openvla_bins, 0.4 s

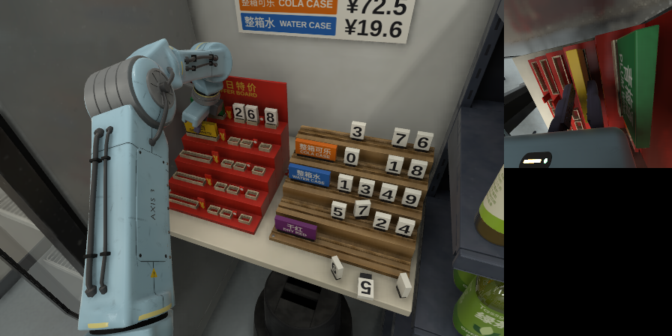R -135 -122 899, -21 61 77, 40 -66 63, 20. Base. Camera 678, -11 -72 -69

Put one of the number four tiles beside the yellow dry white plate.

128 123 124 128 128 128 71 128 128 128
